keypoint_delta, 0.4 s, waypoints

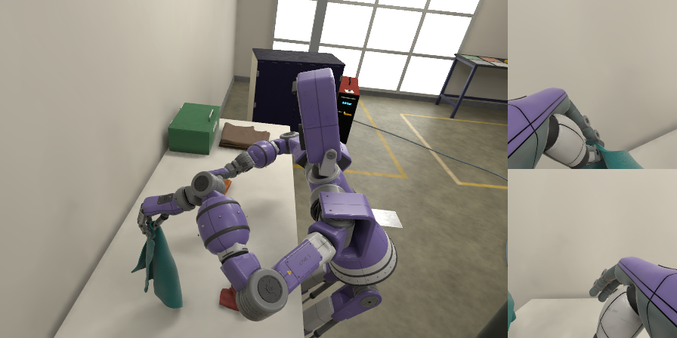R -125 792 1003, -27 62 -74, -95 -27 11, 70, tips 15 4 124, 21 89 126, 4 90 125, -12 89 122. L -233 644 660, -31 95 -3, 95 31 8, 0, tips 14 -40 125, 22 -50 125, 2 -49 126, -13 -46 122. Base. Camera 991, 5 54 84, 100 -9 0

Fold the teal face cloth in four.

R514516515474459467471476511t500500500i500499500m500500500r500500500 L506459545506501505505502507t506462480i496523488m504512493r500499500 B500500500
